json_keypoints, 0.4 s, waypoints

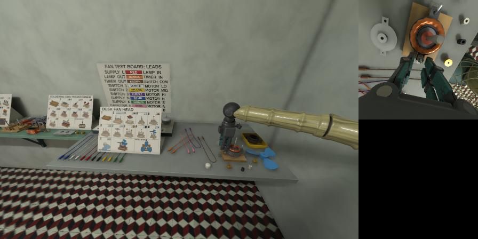R 723 -270 82, 0 0 -100, -100 5 0, 26. Base. Camera 142 0 556, 89 1 -46, 1 -100 0
{"arm": {"points": [722.8, -269.4, 202.4, 745.8, -271.2, 82.4, 699.8, -268.7, 82.4]}, "base": [0.0, 0.0, 0.000]}

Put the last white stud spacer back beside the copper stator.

{"arm": {"points": [712.1, -280.6, 281.1, 735.3, -277.8, 161.2, 689.5, -283.6, 161.1]}, "base": [-0.1, 0.0, 0.000]}
